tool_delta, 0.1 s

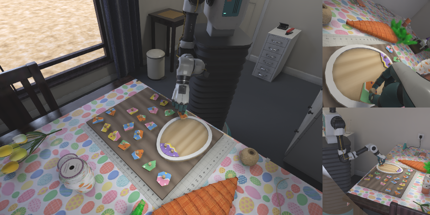R 110 627 662, 0 100 0, -16 0 -99, 1, tips 15 35 125, 16 59 126, 7 44 70, -10 41 61, -21 39 56. Base. Camera 723, 0 67 74, 100 0 0

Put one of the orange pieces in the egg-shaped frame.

R500501500500500500499t500504499i501496499m500500501r500500500l500500500 B489485535
